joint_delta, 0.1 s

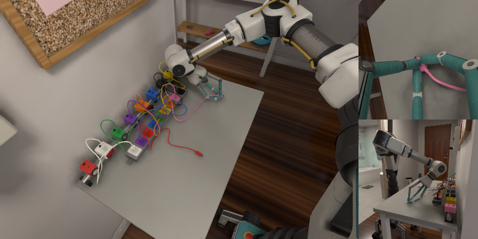R joints 105 52 -123 94 102 -107 9, 448 -463 19, -59 -33 -73, 64 36 -68, 4, tips 0 -2 197, 10 4 199, -11 5 199. Torso joints 279. Base. Camera 277 201 681, 32 -53 -79, -88 -47 -4

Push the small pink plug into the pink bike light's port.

R546552500577457542467496t500501500i488497496m511498497 B500500500
